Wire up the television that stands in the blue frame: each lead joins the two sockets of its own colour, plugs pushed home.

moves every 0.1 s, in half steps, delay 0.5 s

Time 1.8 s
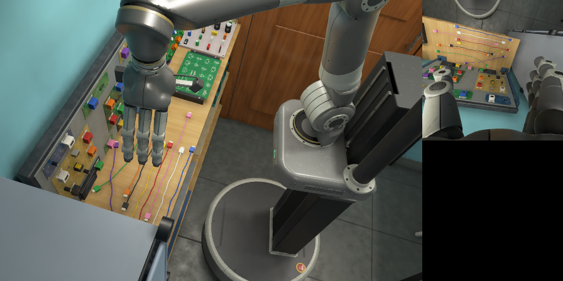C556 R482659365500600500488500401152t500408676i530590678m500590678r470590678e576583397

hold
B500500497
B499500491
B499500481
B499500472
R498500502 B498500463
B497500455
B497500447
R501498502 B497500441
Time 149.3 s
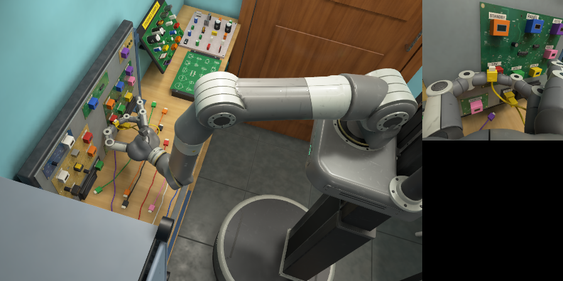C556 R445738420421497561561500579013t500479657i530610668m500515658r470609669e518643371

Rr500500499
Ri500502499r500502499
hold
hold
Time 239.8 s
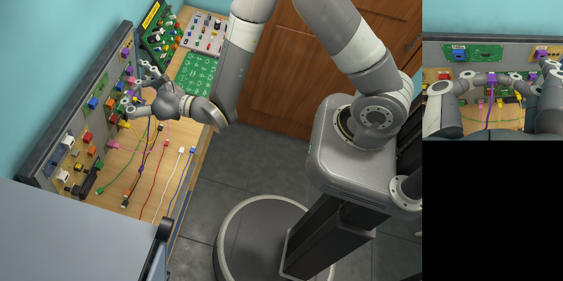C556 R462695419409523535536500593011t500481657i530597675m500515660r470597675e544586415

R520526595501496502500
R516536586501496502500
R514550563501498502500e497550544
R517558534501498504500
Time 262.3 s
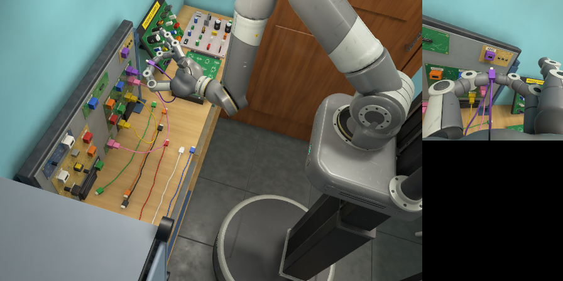C556 R473693446414507550545465582005t500483657i530597676m500511659r470596675e544590421

R478506516555500471500
R476508517552502473500e477512455
R474506516544502475500
R473504512532502482500
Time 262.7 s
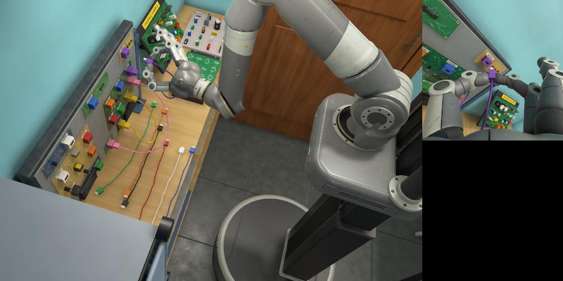C556 R471690447413495548535424555005t500483657i530595676m500511660r470595676e538595416

R476502511520502491500
R488502507
hold
R500498500500500500500
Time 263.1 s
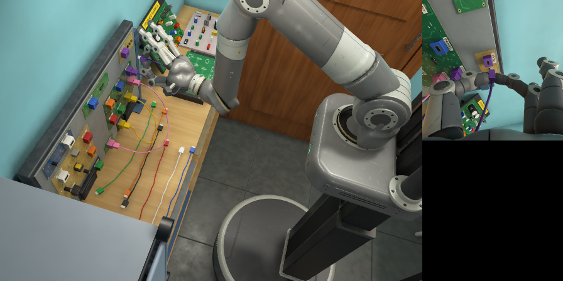C556 R467691450411494545517404521005t500483657i530595676m500511660r470595676e533598407

R500498500
hold
hold
R497500499499510498500
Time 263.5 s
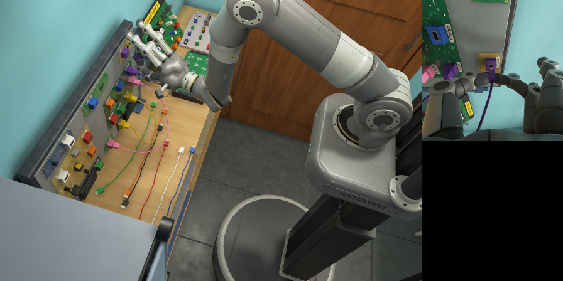C556 R462692453411494545506400498005t500483657i530595676m500511660r470595676e531600403

R494500500499520498500
R490500497499522498500
R491502499499520498500
R492500503499512498500
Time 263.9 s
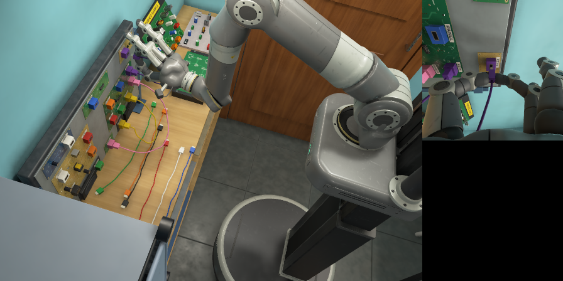C556 R461692453411494545506400498005t500483657i530595676m500511660r470595676e531600403

R494500502
R496500501
hold
hold
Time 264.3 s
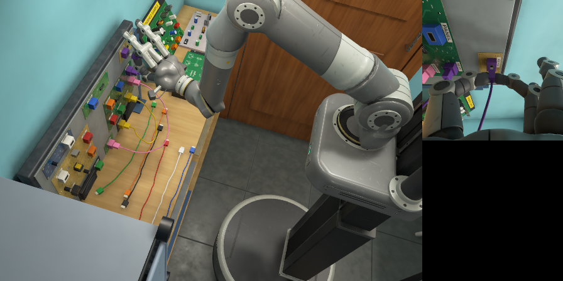C556 R460692453417495556505400498005t500483657i530595676m500511660r470595676e531599399

hold
R501498502
hold
R496500501
